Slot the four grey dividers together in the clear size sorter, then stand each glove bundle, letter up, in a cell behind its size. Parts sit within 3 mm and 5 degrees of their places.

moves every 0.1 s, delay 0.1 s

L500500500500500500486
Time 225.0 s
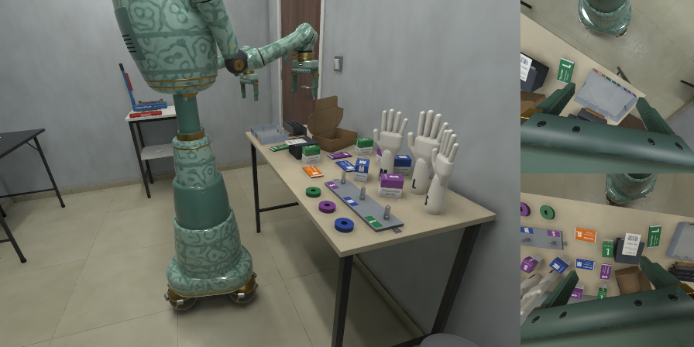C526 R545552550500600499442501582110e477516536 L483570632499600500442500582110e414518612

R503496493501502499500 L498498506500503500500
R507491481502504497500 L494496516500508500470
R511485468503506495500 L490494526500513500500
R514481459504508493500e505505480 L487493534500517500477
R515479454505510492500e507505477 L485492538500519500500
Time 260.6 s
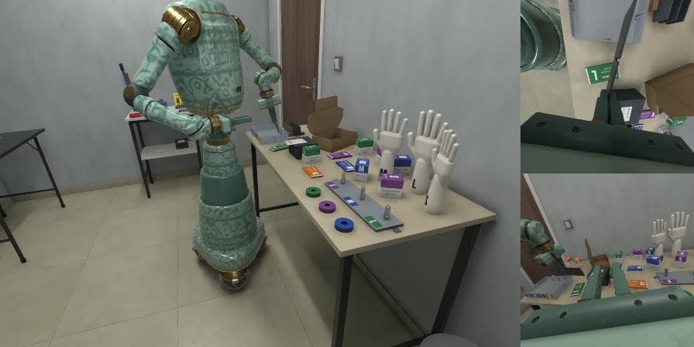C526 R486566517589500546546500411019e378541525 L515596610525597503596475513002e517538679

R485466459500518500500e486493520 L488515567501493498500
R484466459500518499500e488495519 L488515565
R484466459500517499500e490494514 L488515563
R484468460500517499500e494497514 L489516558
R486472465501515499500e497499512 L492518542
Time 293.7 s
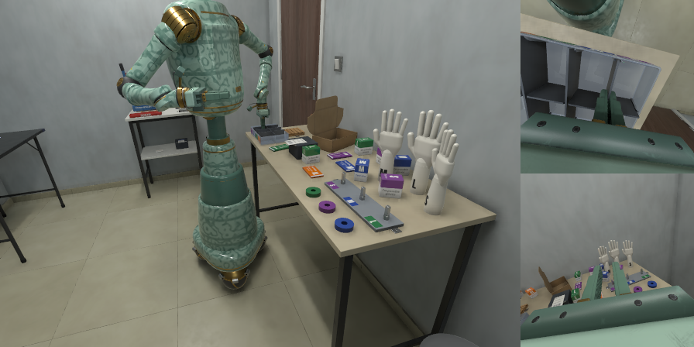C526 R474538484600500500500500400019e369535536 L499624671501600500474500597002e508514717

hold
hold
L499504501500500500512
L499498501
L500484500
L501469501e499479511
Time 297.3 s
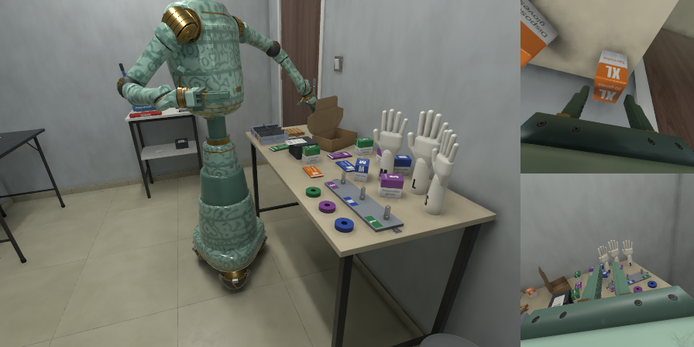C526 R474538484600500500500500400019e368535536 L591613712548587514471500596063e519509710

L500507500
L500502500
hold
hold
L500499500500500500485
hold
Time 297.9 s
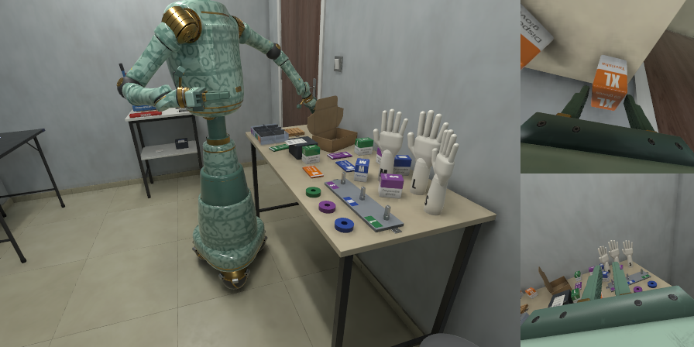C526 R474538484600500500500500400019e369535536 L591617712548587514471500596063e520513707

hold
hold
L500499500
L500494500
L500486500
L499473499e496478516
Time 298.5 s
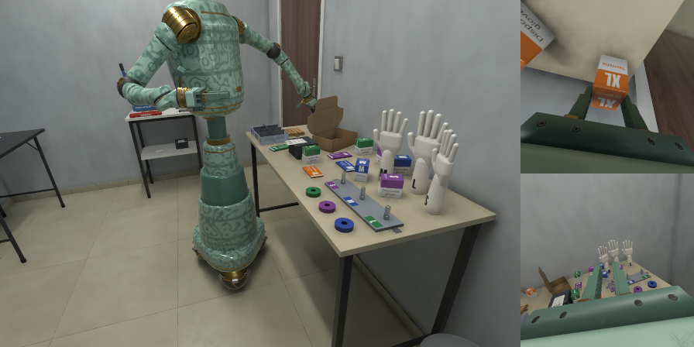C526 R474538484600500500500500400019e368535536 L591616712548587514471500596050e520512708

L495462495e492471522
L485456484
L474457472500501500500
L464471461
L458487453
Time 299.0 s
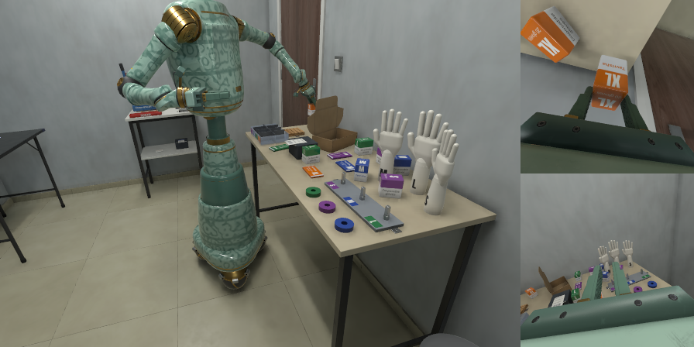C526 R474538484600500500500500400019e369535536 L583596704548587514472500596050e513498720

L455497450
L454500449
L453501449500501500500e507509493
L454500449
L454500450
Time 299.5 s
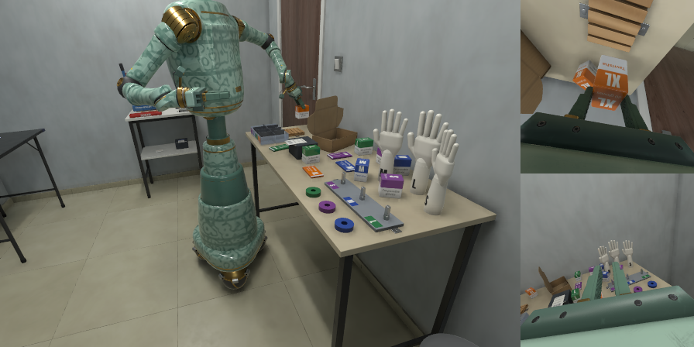C526 R474538484600500500500500400019e369535536 L559595677548587514472500596050e511499721

L454500450
L454500450
L454500450500501500500e514533469
L456501452e512536464
L461504456e500542466
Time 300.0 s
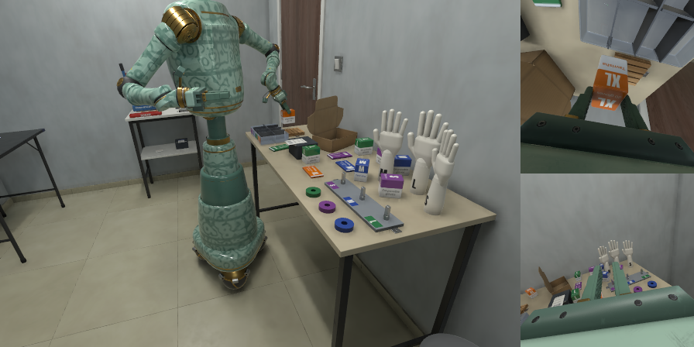C526 R474538484600500500500500400019e368535536 L534595650548587513473500596050e518513709

L471510468e489539476
L482514482e486529486
L492510493e489516495
L498504498e493507501
Le497502502
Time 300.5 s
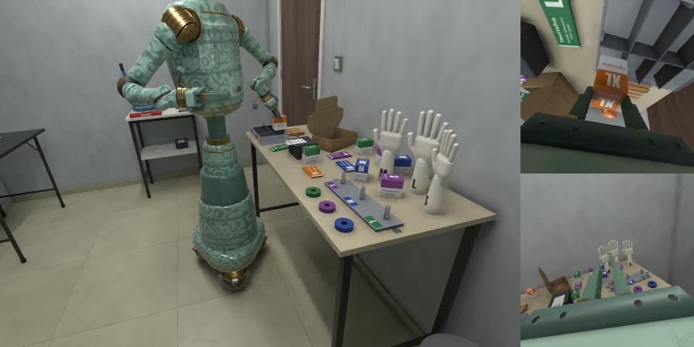C526 R474538484600500500500500400019e369535536 L523599638548587514473500596050e514530698

hold
hold
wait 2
L501502499
L502507497e494506499
L501522497e485514499
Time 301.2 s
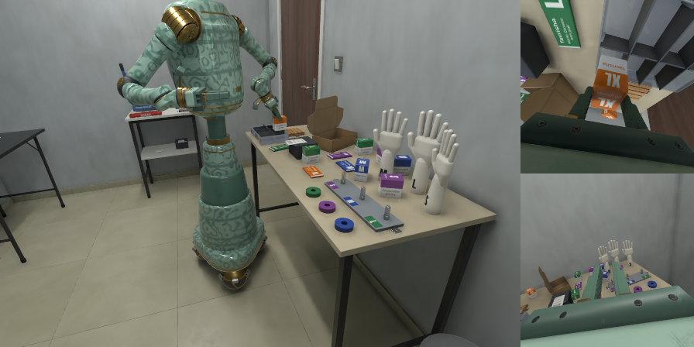C526 R474538484600500500500500400019e369535536 L523600638548587514473500596050e514531698

L500536499e483517497
L499535501
L499525501
L500515500
L500508500
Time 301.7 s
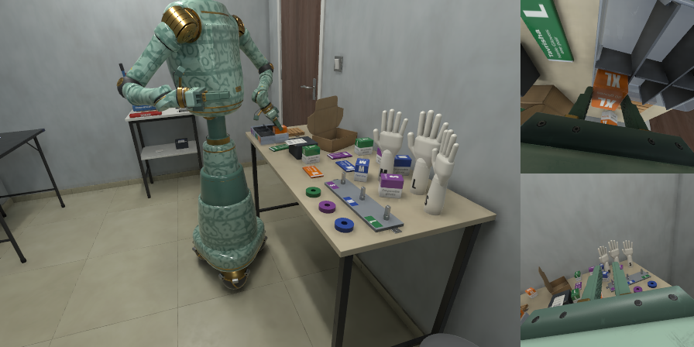C526 R474538484600500500500500400019e369535536 L523615638548587514473500596050e508537696

L499503500
hold
hold
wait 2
L500500500500500500503
hold
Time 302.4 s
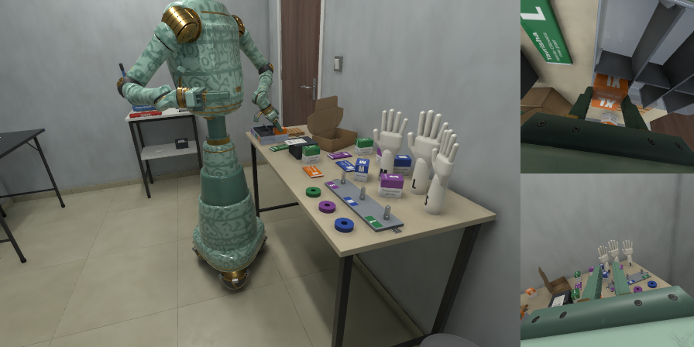C526 R474538484600500500500500400019e369535536 L523617638548587513474500596050e507538695

L500493500
L500480500
L504475502499505501500
L510478504499512503500
L517486507500520505500e518468520
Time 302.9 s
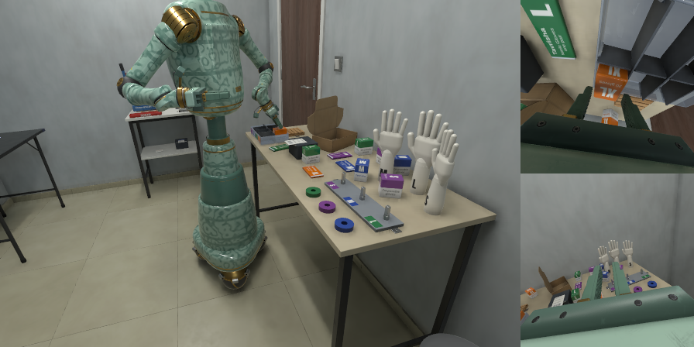C526 R474538484600500500500500400019e369535536 L523611637548587513474500597053e508535698

L521493509500526506500
L526498512500529507508
L531500514501530508500
L538500519502528508510
L546500523502524507500
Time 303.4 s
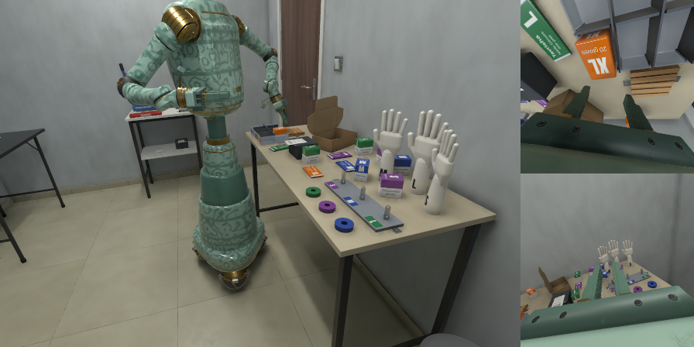C526 R474538484600500500500500400019e369535536 L534607642540592494517499599061e515517709

L551500526501519505505
L553500527501514503500e510481500
L553500528501508501506e512485495
L553499528500504501500
L552499527500502500505
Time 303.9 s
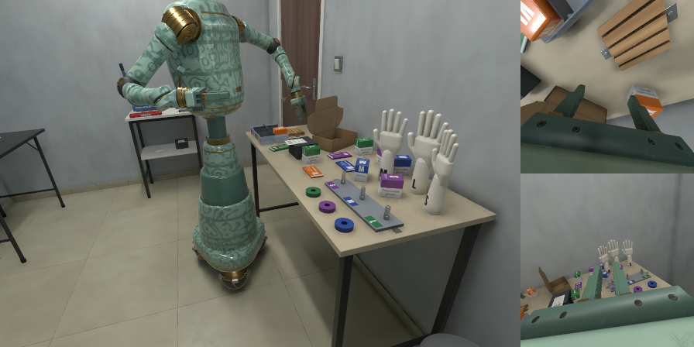C526 R474538484600500500500500400019e369535536 L563607657527595484551500586078e520505711

L549500526
L541502522
L531502516
L518503510
L508502504
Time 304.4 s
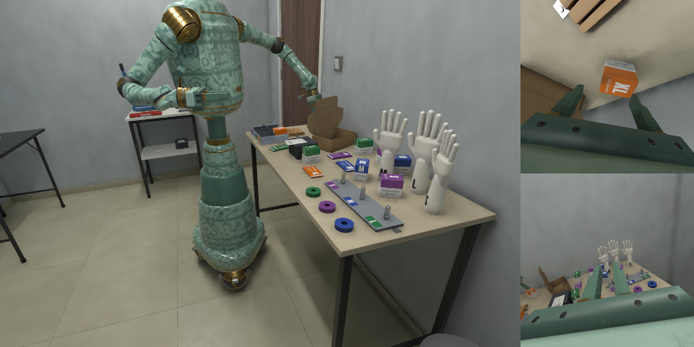C526 R474538484600500500500500400019e368535536 L587607670526595484552500586083e526505704

L502501502500500500503
hold
hold
hold
hold
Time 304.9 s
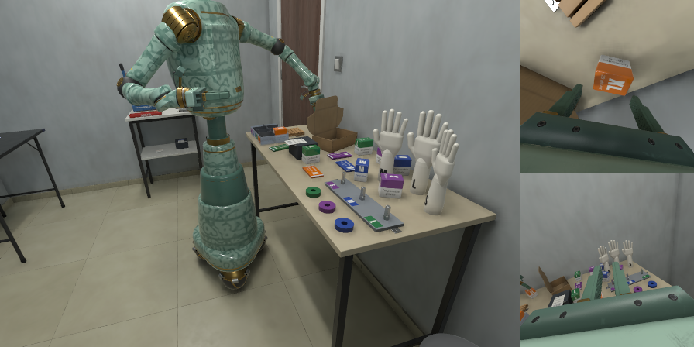C526 R474538484600500500500500400019e368535536 L589608671526595484552500585086e526507703

hold
L500504504
L500509507500499500500
L500514505
L500518501
L500518500
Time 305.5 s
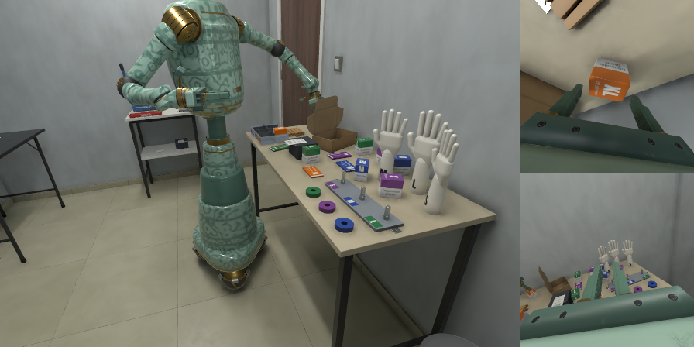C526 R474538484600500500500500400019e369535536 L589612673526595484551500586086e526509702

L500514500
L500507501
hold
L500500500
hold
L499500500500500500485
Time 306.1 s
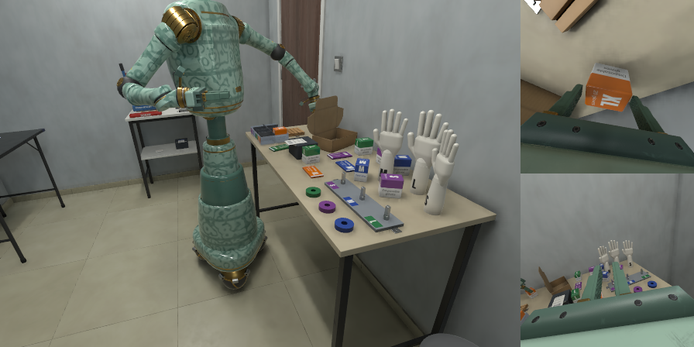C526 R474538484600500500500500400019e368535536 L589617673527595484551500586086e526514698

hold
hold
hold
L500499500
L501494500
L501486500
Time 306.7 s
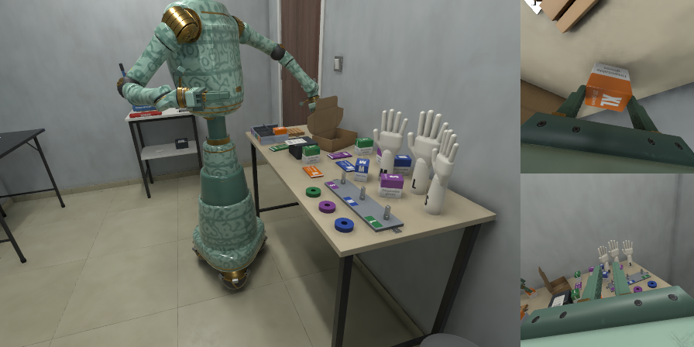C526 R474538484600500500500500400019e369535536 L589617673527595484551500586072e526514699

L499474500
L496462499e499470520
L491449496
L482444491
L466454484
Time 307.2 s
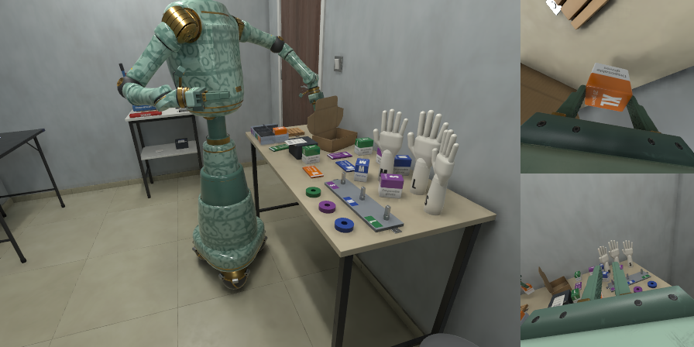C526 R474538484600500500500500400019e369535536 L588605673527595484551500586072e525502707

L452470478
L444485474
L441495472
L440500472500501500500
L439500472500503500500
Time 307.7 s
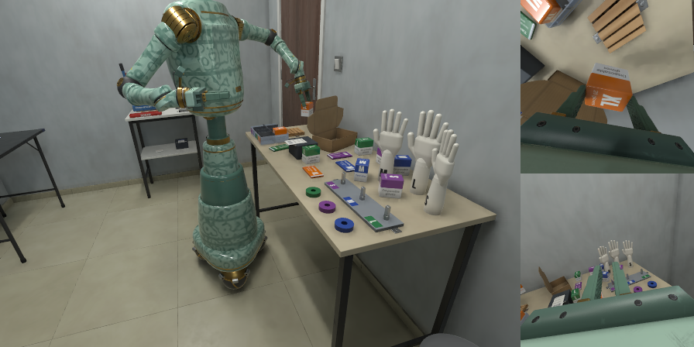C526 R474538484600500500500500400019e369535536 L566587662527595484551500586072e515494719

L439499471500506501500
L439500471500511501500
L439500471500517501500e505510494
L440500471499523501500e507511491
L444499473499528500500
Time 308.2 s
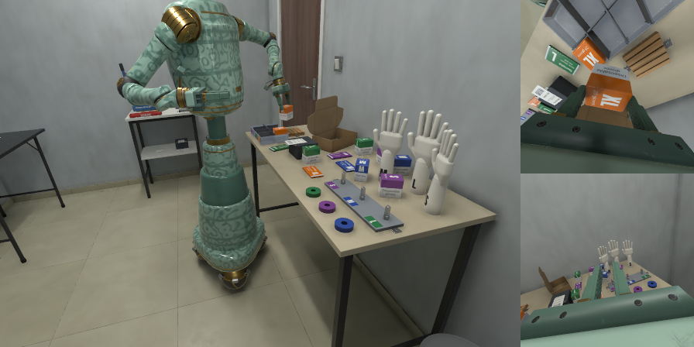C526 R474538484600500500500500400019e369535536 L531588646524595481564499576072e515498719

L449502477500531500500
L457511480500531500500
L465521483500528501500
L478526490500518501500
L490525496e505513488
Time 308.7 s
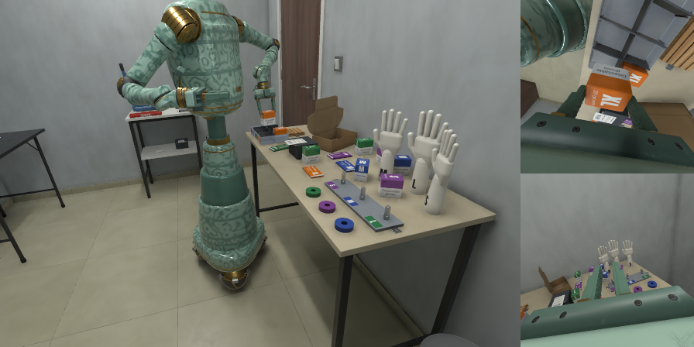C526 R474538484600500500500500400019e369535536 L507591634512595471593500537072e519507711

L497516500500502500500
L500506500
hold
hold
hold
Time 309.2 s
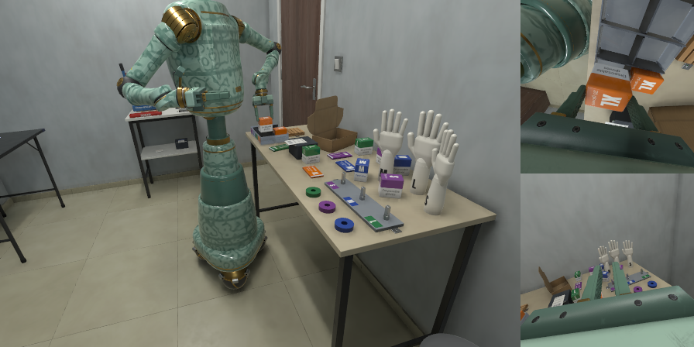C526 R474538484600500500500500400019e369535536 L503600632508595470597500526072e520511708

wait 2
L501506500500499500500
L502515499
L501525499
L500530499
L500528500
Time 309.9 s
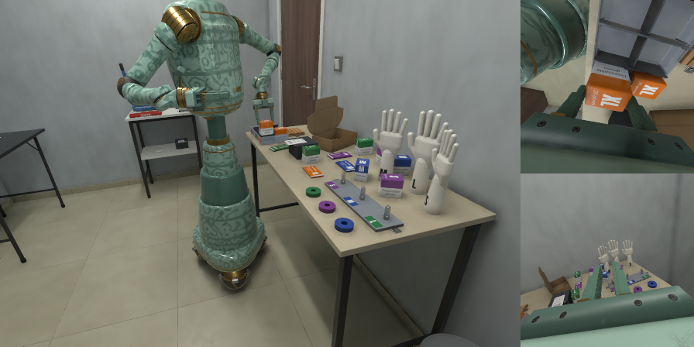C526 R474538484600500500500500400019e369535536 L503604632508595470596500527072e520514706

L500522500
L500514500
L501508501
L501503501
hold
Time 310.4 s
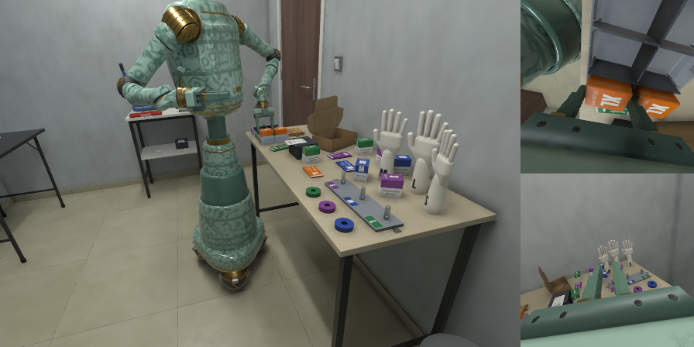C526 R474538484600500500500500400019e369535536 L504617632508595470596500527072e519520702

L500500500
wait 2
L500500500500499500503
hold
L500493500500500500500
L500480500
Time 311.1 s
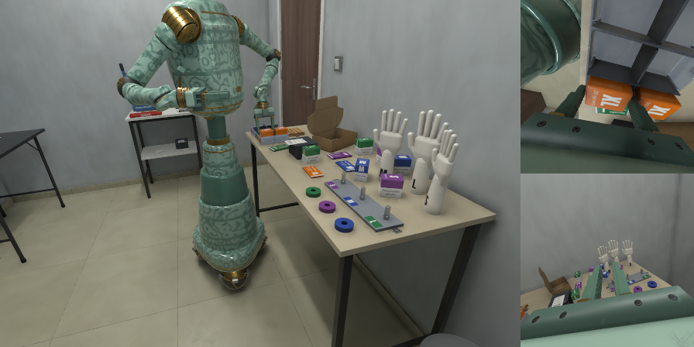C526 R474538484600500500500500400019e369535536 L504617632509595470596500527075e519520702

L500473501e504484508
L499474500
L500481500
L500491500
hold
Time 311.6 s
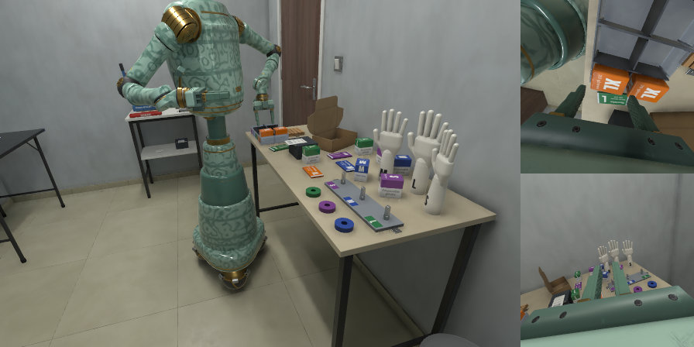C526 R474538484600500500500500400019e369535536 L503606632508595470596500527075e520514706

hold
hold
B502498496
B507496488
B512492478
B517489469
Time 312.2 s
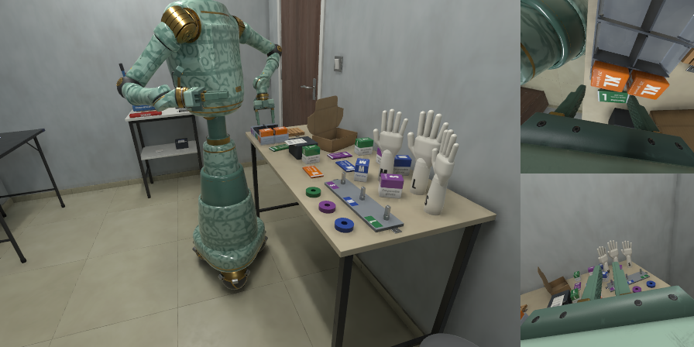C526 R473538483600500499499500400019e368535536 L505605630508595470597500526075e523514704

B521486462
B524483455
B528480448
B531478441
B533476437
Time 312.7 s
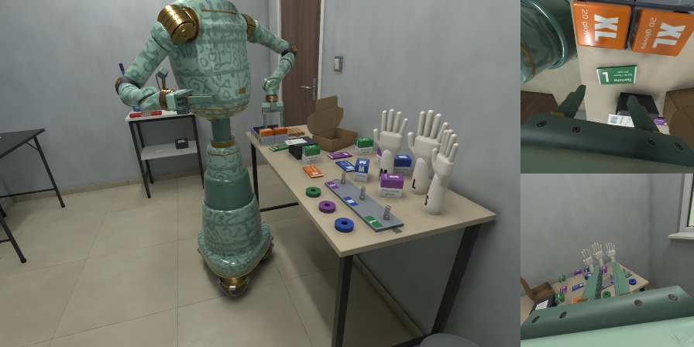C526 R462538467599500484484500401019e367535535 L516605608503595469599500511075e544514678

B535474433
B537473431
B538472429
B537472429
B537473430
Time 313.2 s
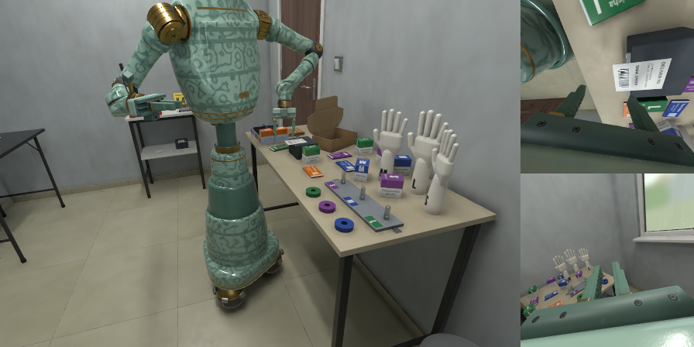C526 R439538445592500460460500408019e363535535 L526605569496595469599500486075e571514629

B536474432
B534475435
B532477440
B529479445
B526482451
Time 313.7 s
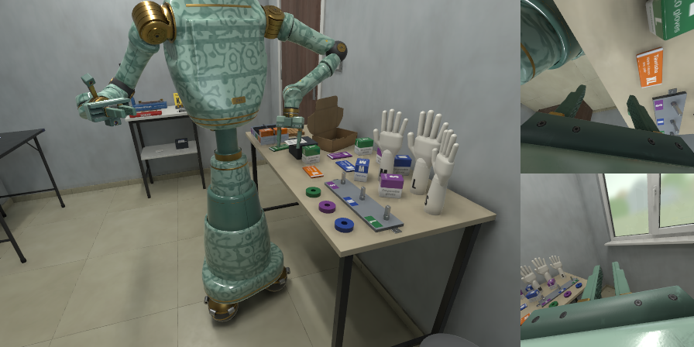C526 R411538430579500438438500421019e360535536 L526605528488595472592500462075e584514576

B523484458
B519487466
B514491475
B509494484
B504497492
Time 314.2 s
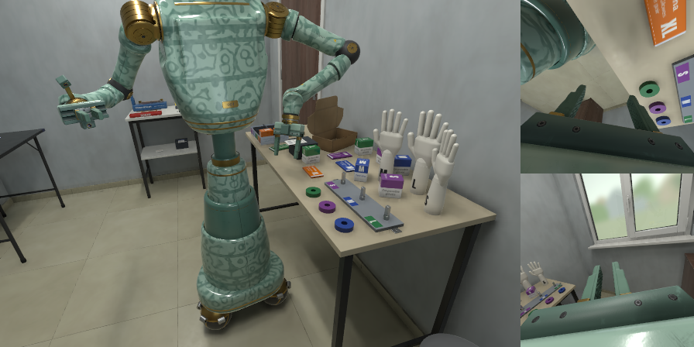C526 R393538424569500428428500431019e359535537 L521605504484595474586500449075e586514544

hold
hold
hold
hold
hold
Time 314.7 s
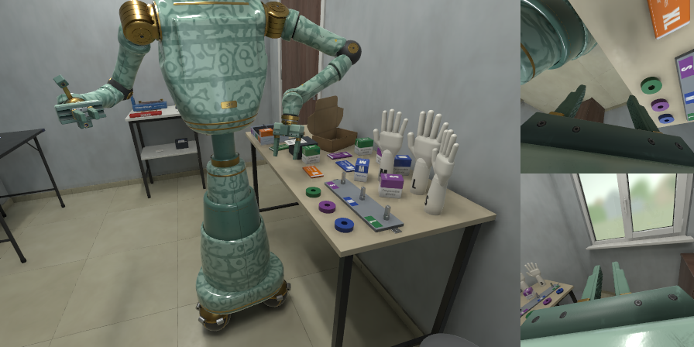C526 R392538424568500427427500432019e358535537 L521605503484595474585500448075e586514541

hold
L512500506500493500500
L526500513500485500500
L540500520500476500500
L550500525500470500503
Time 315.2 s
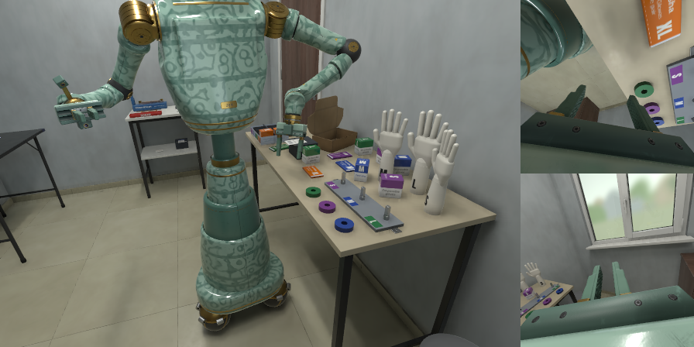C526 R392538424568500427427500432019e358535537 L526605505487595472590500457075e587512546

L556500527500467500500
L558500527500467500500
L558500526500467500500
L558500525500467500500
L559500523500466500500
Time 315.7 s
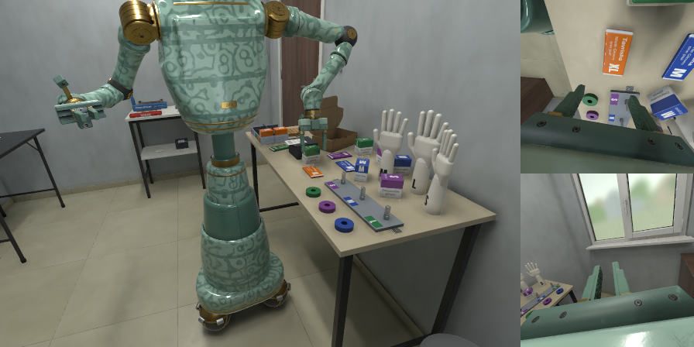C526 R392538424568500427427500432019e358535537 L555605519504595470599500515078e589499568

L560500521500466499503
L560500518500466499500
L561500515500467500500
L562500513500467500500
L562500510500467500500
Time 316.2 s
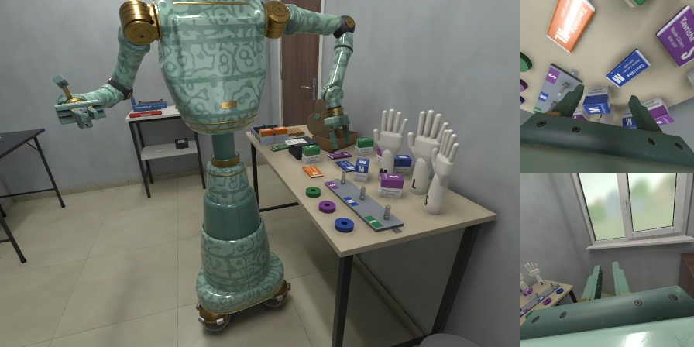C526 R392538424568500427427500432019e358535537 L587605530521595478571500570081e588490576

L562500508501467500500
L561500507501467500504
L560501506500467499500
L557502506500469500500e504511483
L545505505501475500500e504512479
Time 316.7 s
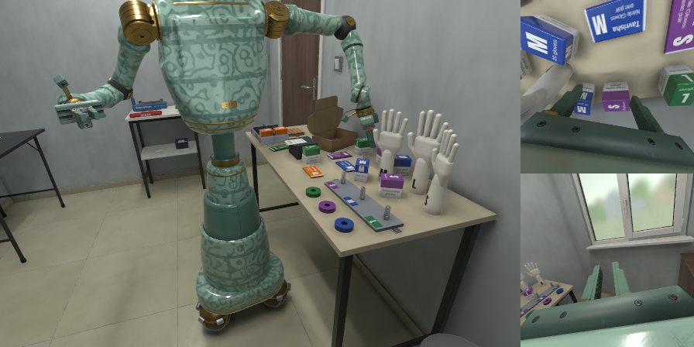C526 R392538424568500427427500432019e358535537 L620605535530595494517500599085e589491573

L532506502501483500500
L515505502501491500500
L505502500
L500500500500500499500
hold
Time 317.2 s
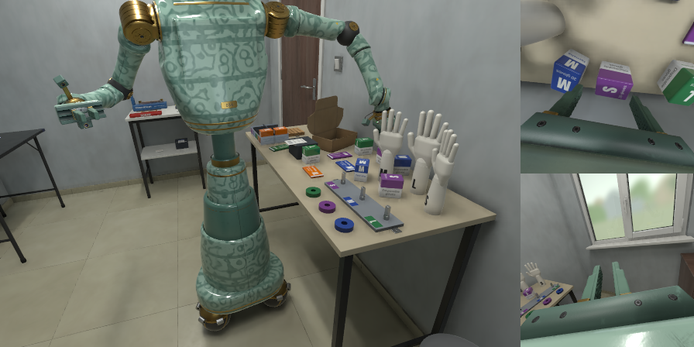C526 R392538424568500427427500432019e358535537 L635608536530595504489500599085e590496566

hold
hold
L504504507500499500500
L507509513500498500500
L505514510500498500500
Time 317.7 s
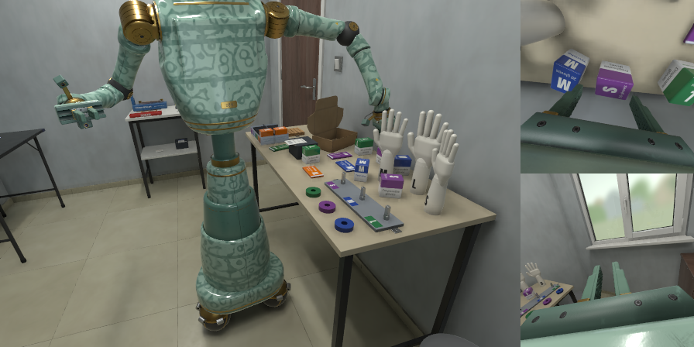C526 R392538424568500427427500432019e358535537 L636608537531595504488500599085e590497566

L502518503
L500517500
L500514500
L500508501
hold
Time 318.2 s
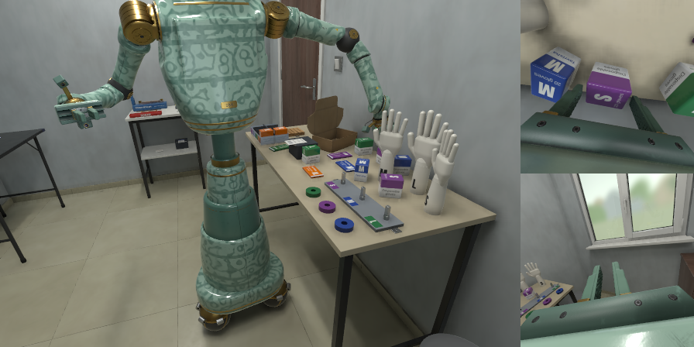C526 R392538424568500427427500432019e358535537 L637616539531595504487500599085e590503561

hold
hold
L500499499500500500486
hold
hold
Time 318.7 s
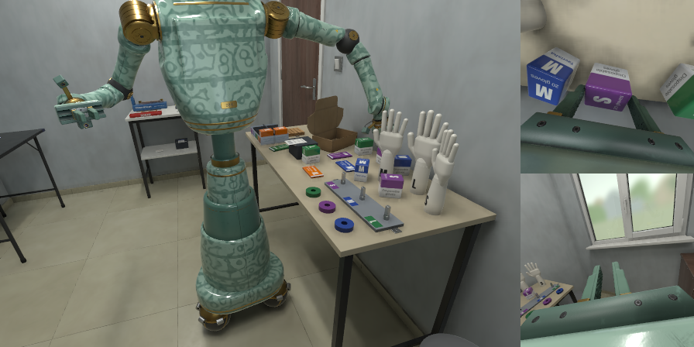C526 R392538424568500427427500432019e358535537 L637617539531595504487500599078e590503561

hold
L499497500
L499491500
L500481500
L501470500
L500460501
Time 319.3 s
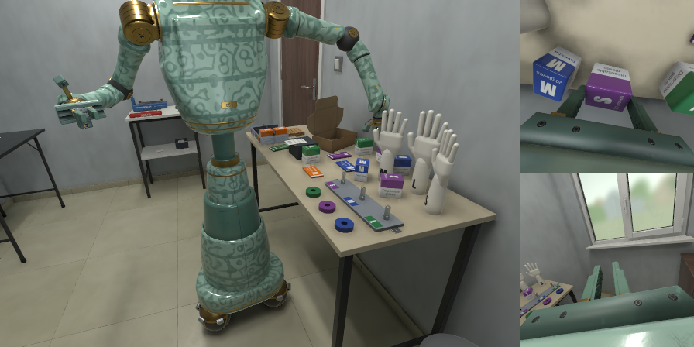C526 R392538424568500427427500432019e358535537 L637613539531595504487500599072e590500563

L500452501
L500448500
L500448500
L500448500
L500448500
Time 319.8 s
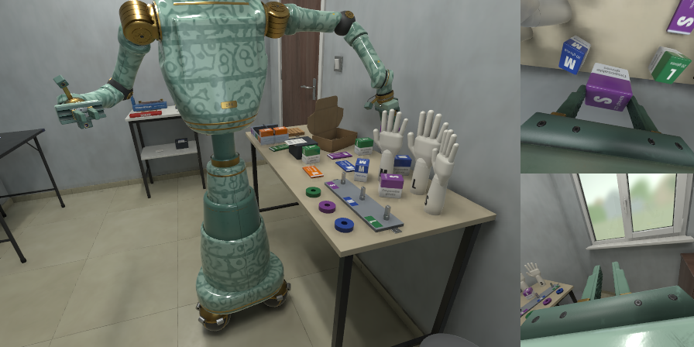C526 R392538424568500427427500432019e358535537 L637591540531595504487500599072e588485578

L500448500
L500448500e488487522
L500449500
L500450500500501500500
L500457500
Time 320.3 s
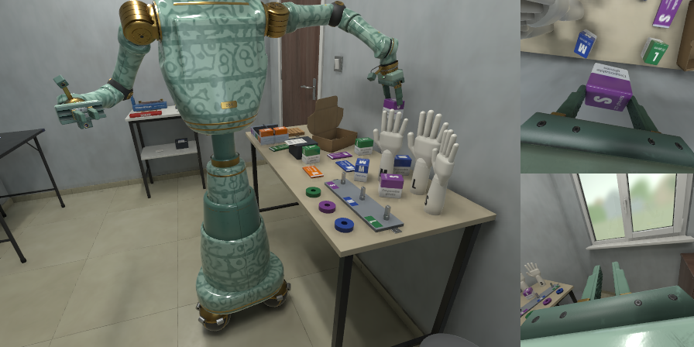C526 R392538424568500427427500432019e358535537 L637564540531595504486500599072e582476590

L500468500
L500481500
hold
hold
L500500500
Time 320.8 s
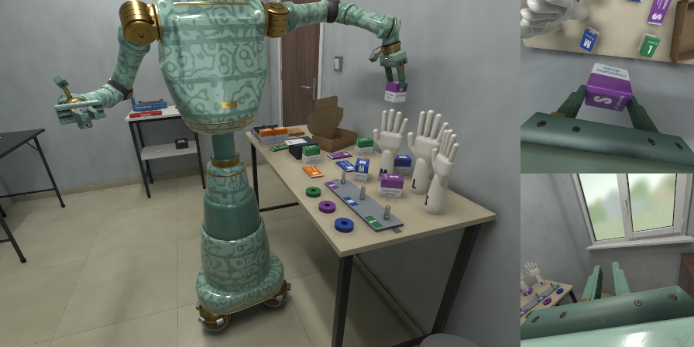C526 R392538424568500427427500432019e358535537 L637547540531595504487500599072e579473594

hold
B500500502
B500499508
B500498517
L500499500 B500497527
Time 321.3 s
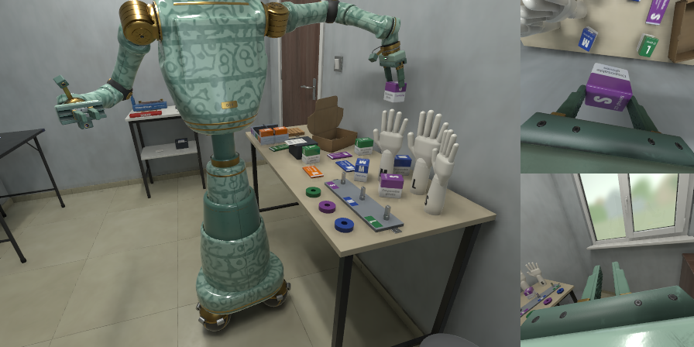C526 R393538423569500428428500431019e358535536 L637547542530595504486500599072e579473595

B500496537
B500495545
B500494552
B500493559
B501492566
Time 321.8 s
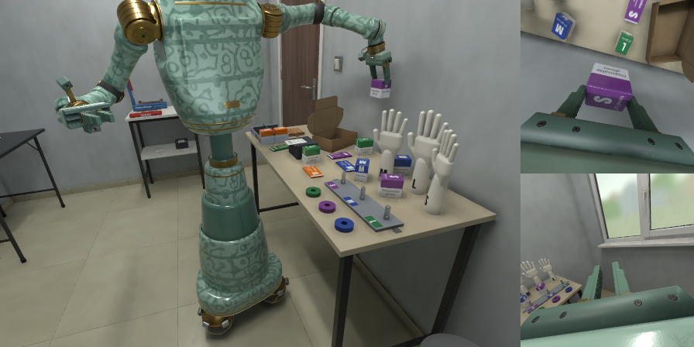C526 R409538413580500440440500420019e357535521 L630547570529595509470500595072e566473610

B501492571
B501491575
B500491579
B500491582
B501491583
